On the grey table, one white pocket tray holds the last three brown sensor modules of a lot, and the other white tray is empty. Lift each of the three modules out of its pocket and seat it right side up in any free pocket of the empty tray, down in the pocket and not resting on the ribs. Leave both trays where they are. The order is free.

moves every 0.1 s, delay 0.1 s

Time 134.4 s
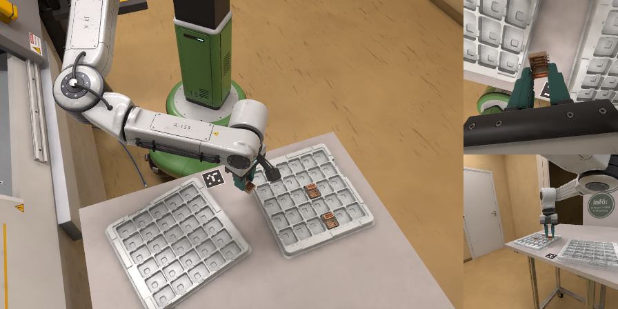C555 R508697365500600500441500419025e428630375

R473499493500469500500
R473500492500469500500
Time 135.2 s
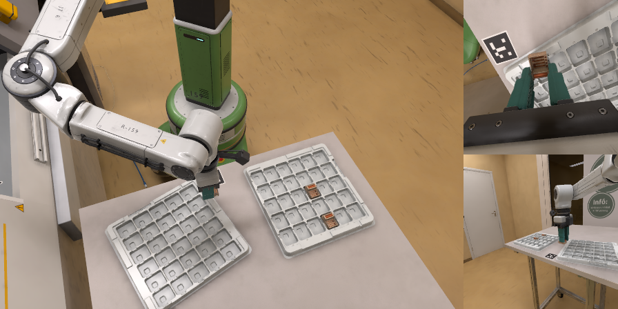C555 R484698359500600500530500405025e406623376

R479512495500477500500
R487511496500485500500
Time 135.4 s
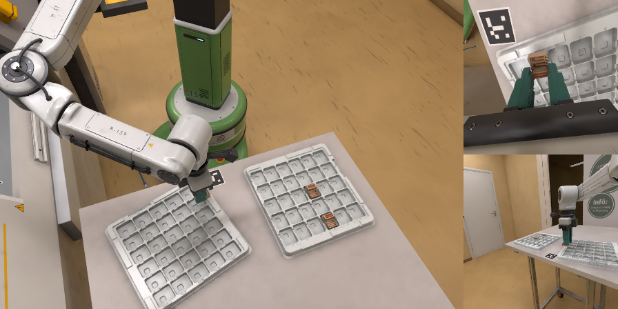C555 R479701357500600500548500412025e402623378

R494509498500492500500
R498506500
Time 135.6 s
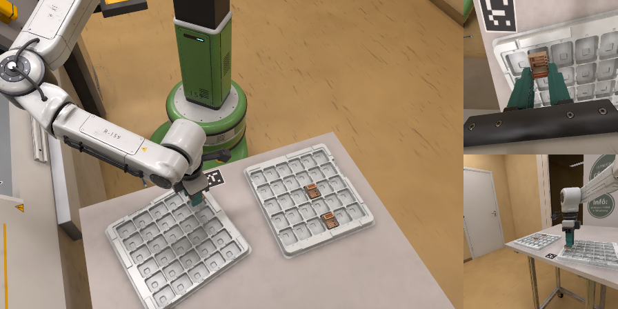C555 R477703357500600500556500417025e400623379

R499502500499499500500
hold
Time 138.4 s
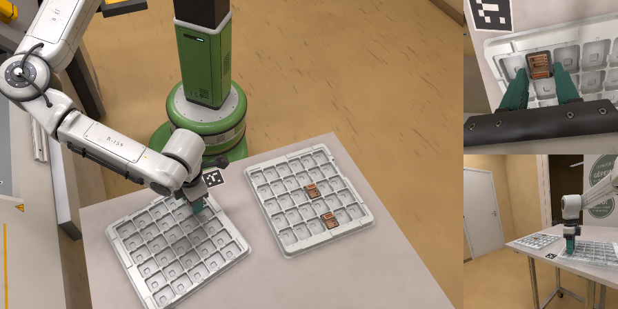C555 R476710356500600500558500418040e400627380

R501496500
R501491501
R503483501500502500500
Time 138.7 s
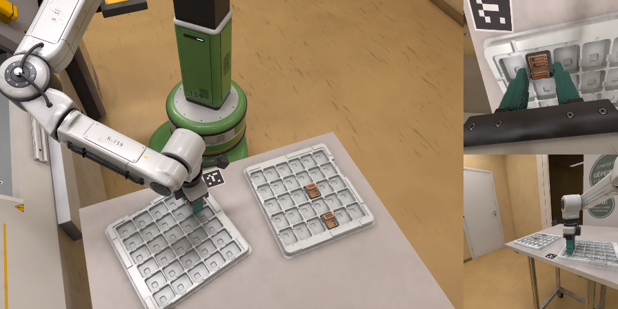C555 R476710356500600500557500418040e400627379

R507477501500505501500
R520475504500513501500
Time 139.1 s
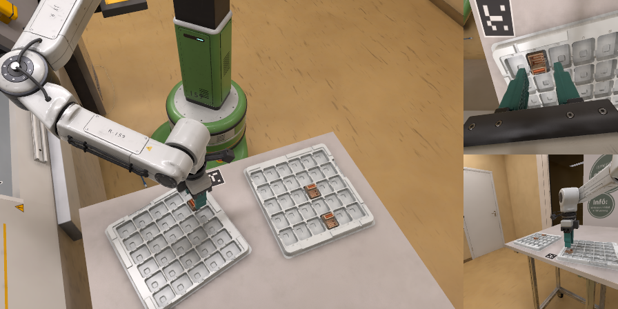C555 R480701357500600500550500413040e403623377

R547491509500530500500
R547496509500531500500
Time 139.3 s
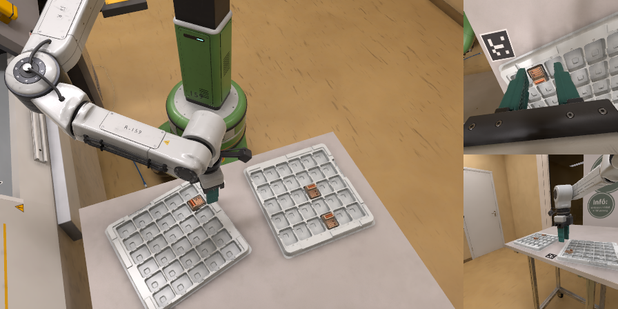C555 R489697358500600500531500405040e410622375

R546499508500531500500
R545500508500531499500
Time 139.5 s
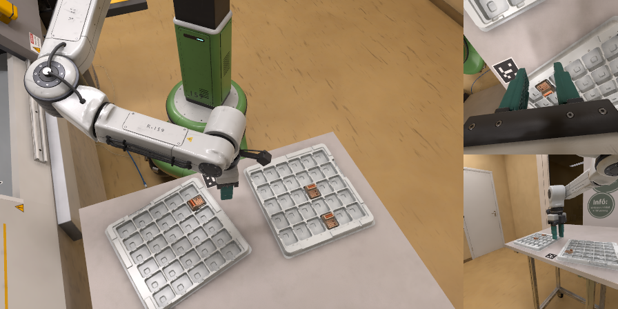C555 R500697360500600500509500400040e420623374

R544500508500531499500
R544500508499531500500
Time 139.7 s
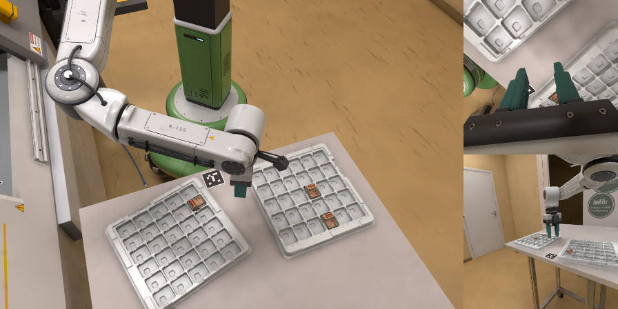C555 R509697362500600500486500401040e429625373

R544499507499531500500
R545499508500531500500
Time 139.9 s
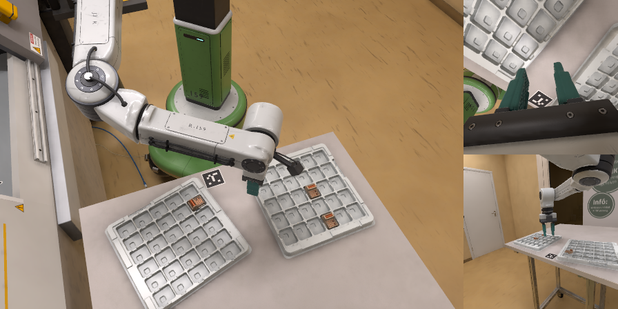C555 R519697363500600500464500407040e438626374

R545500508500532500500
R547501509499531500500
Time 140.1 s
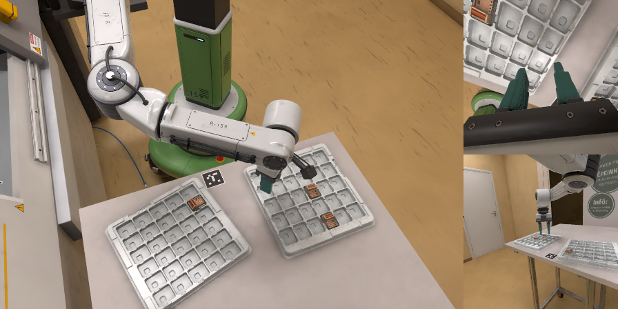C555 R528696365500600500443500418040e447626375

R548503508499530499500
R545506508499527499500
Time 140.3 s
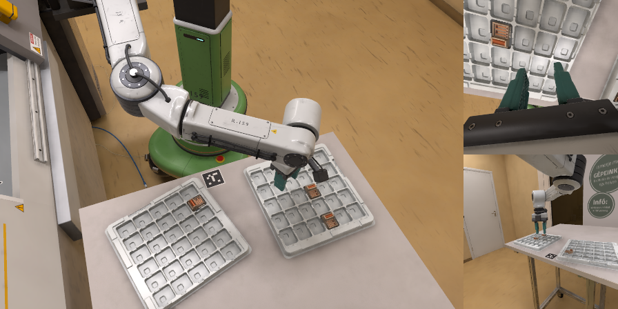C555 R538697366499600500426500433040e458626378

R538511507500523499500
R525512504500515500500
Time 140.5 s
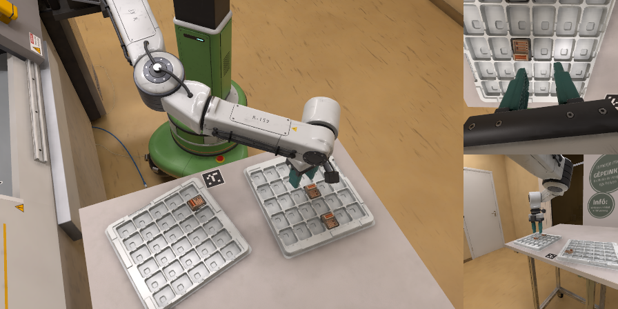C555 R548698368500600500413500450040e468626382

R512512501499508500500
R504507500
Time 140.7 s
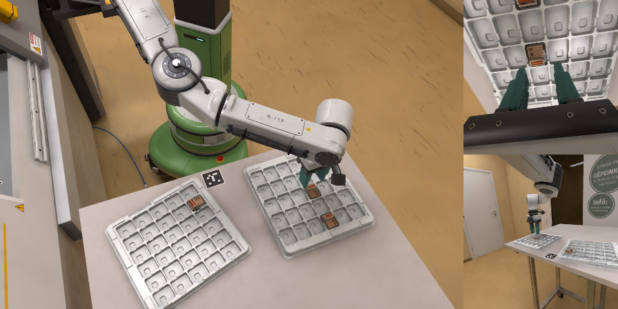C555 R554701369499600501408500461040e475627386

R501503500
R500500500500500499500
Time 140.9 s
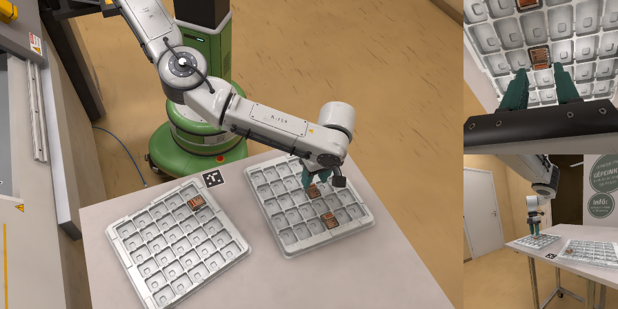C555 R555703369500600500407500464040e476627387

hold
R500500500500500500500
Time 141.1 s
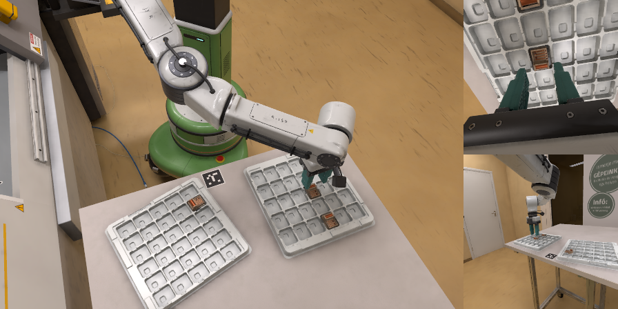C555 R555703369500600500407500464040e476627387

R500503501
R500506501
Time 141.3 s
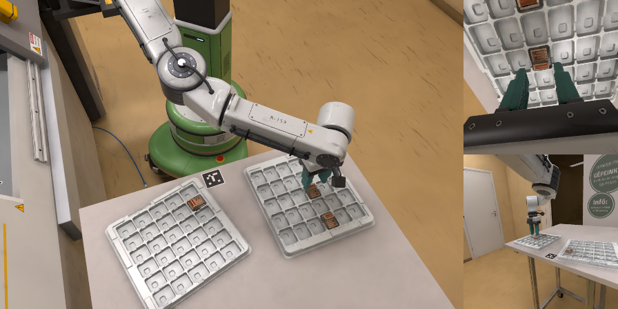C555 R555703369500600500407500464040e476628387

R500511501
R500514501500499500500
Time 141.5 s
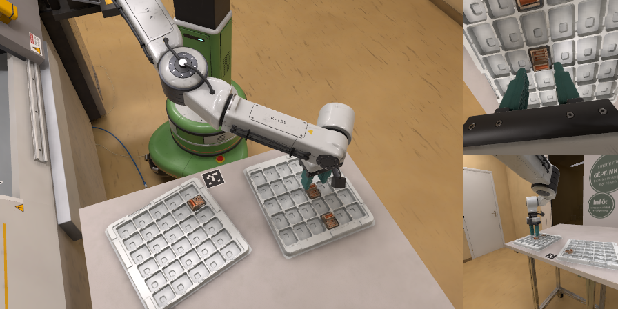C555 R555704369500600500407500464040e476628387

R499514500
R499511500
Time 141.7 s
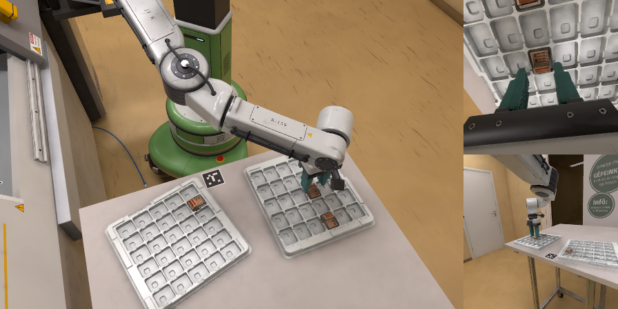C555 R555707369500600500407500463040e477629388

R500506500
hold
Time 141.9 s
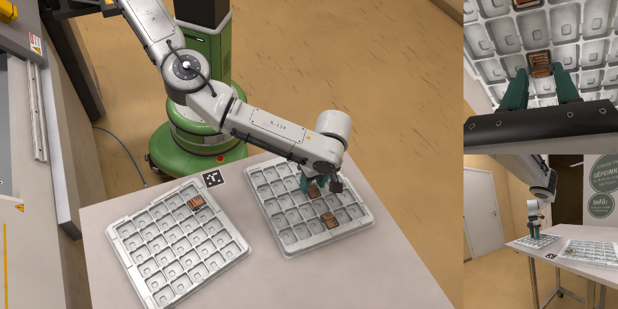C555 R555710369500600500407500463040e477631389

R500500500
R500500500500500500460
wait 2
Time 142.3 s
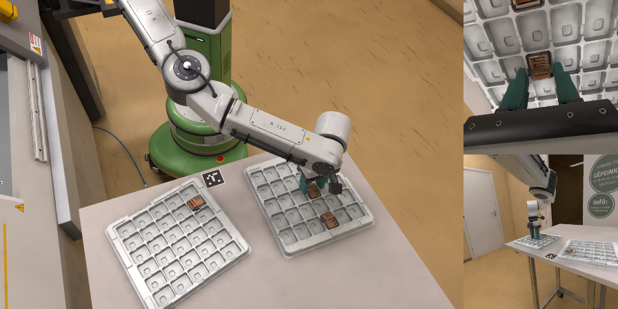C555 R555710369500600500407500463040e478631389

hold
hold
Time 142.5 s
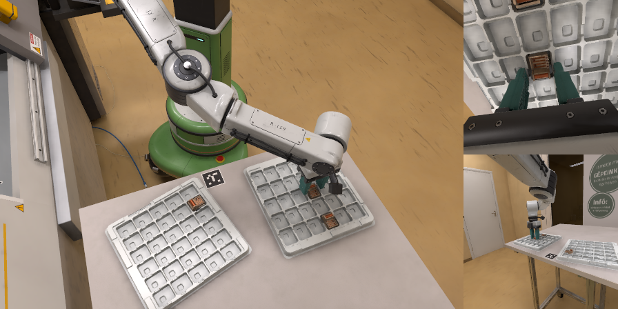C555 R555710369500600500407500463035e478631389

hold
hold
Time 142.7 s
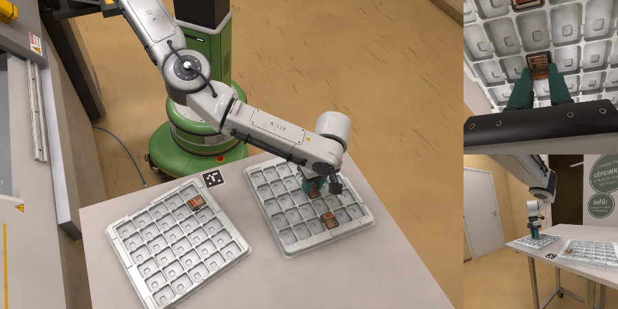C555 R555710369500600500407500463025e478631389

hold
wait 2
R500494500
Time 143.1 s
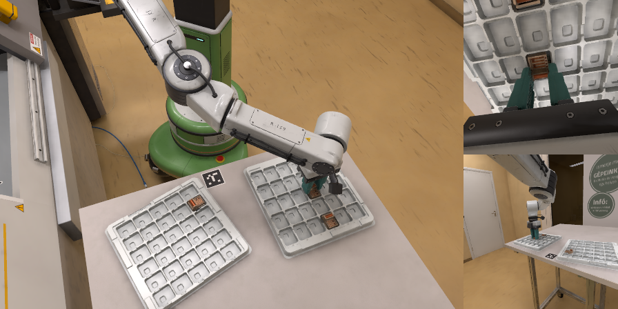C555 R555710369500600500407500463025e478631389

R500488500
R497481500500499500500
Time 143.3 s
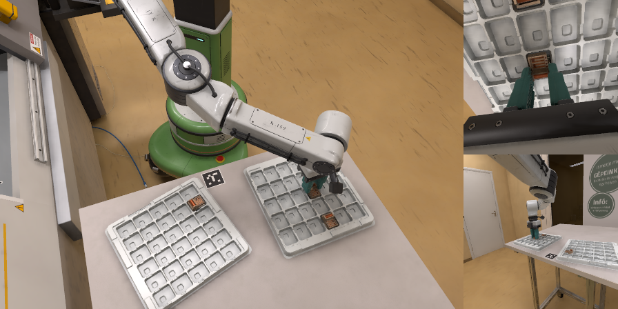C555 R555709369500600500407500463025e478631389

R491477498500496500500e485495489
R476477494500488500500
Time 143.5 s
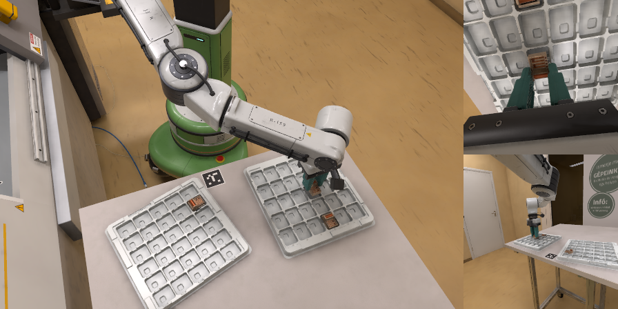C555 R554705369500600500408500462025e476629387

R461481491500480500500
R451487489500474500500
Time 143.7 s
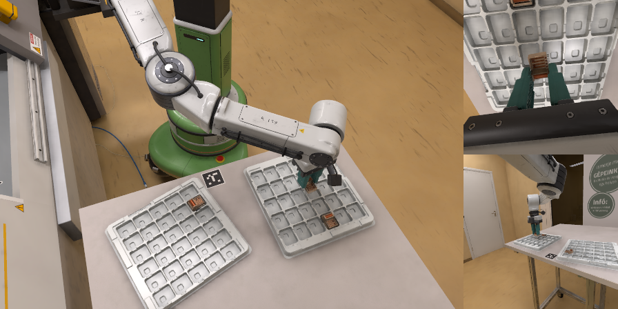C555 R548700368500600499412500452025e470628384

R447494488501470501500
R445498488501468501500
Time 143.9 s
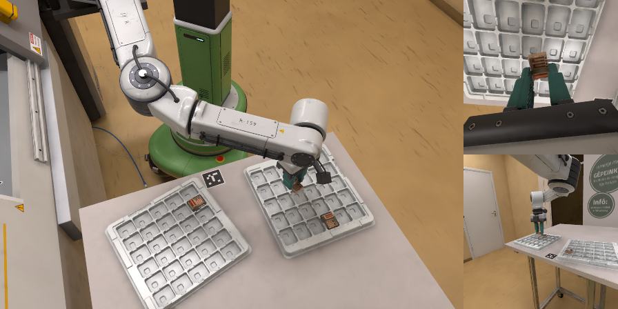C555 R538698365501600499424500435025e459628379

R445499488501467501500
R447500488500467500500
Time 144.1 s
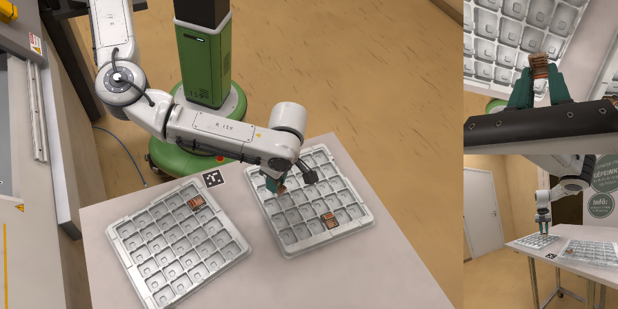C555 R526697363500600500441500419025e448627376

R448500488500467500500
R448500488500467501500
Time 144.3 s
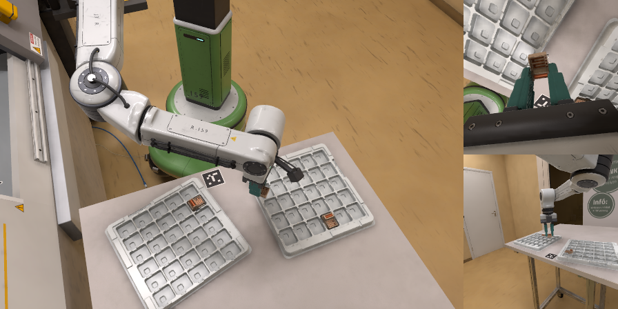C555 R515697360501600499463500407025e437627374

R447500488500467501500
R447500488501467500500
